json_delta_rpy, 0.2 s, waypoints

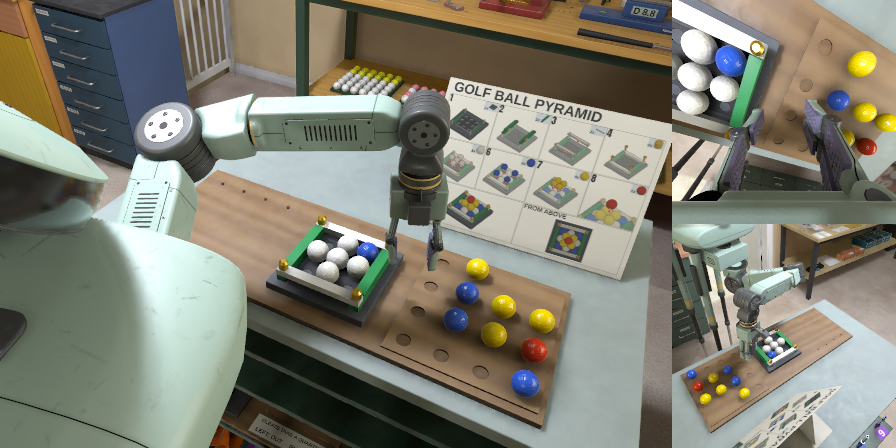R 603 -304 113, 1 -6 -100, 15 -99 6, 51. Base. Camera -51 -296 703, 75 14 -64, 22 -98 4

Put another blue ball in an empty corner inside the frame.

{"arm": {"position": {"x": -18.4, "y": -31.5, "z": -3.0}, "rotation": {"roll": 1.6, "pitch": 0.1, "yaw": -9.0}}}
